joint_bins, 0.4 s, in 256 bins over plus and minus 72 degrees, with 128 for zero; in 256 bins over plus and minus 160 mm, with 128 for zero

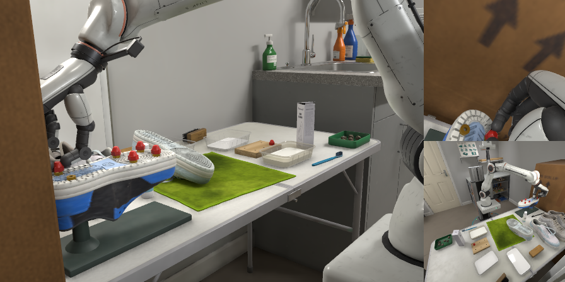R joints -32 22 84 19 60 -78, 550 450 856, -1 2 -100, 22 98 2, 1, tips 25 49 154, 26 82 157, 9 62 97, -14 59 86, -31 58 77. Torso joints 282. Base. Camera -112 767 1072, 66 -71 -24, -74 -67 -3

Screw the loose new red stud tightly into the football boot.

120 118 142 106 100 195 0 128 128 128 128 129 129 128 128 127 128 129 127 128 128 128 128 128 128 128
